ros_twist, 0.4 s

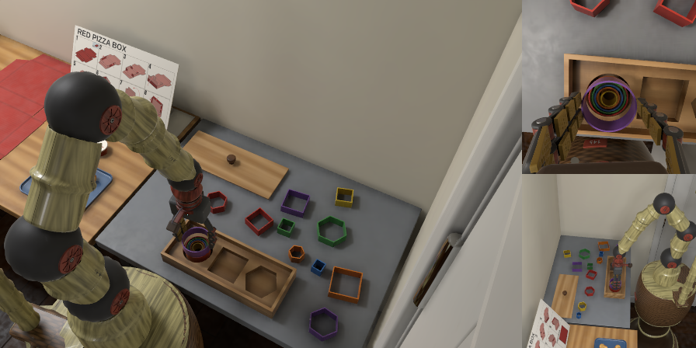R 345 -44 85, 0 0 -100, -3 -100 0, 79. Base. Camera -272 -452 1253, 59 21 -78, 34 -94 0

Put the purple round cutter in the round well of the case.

twist: {linear: {x: 0.000, y: 0.002, z: -0.017}, angular: {x: 0.00, y: 0.00, z: 0.00}}
gripper: {position: 0.074}
cmd_vel: {linear: {x: 0.000, y: 0.000}, angular: {z: 0.000}}
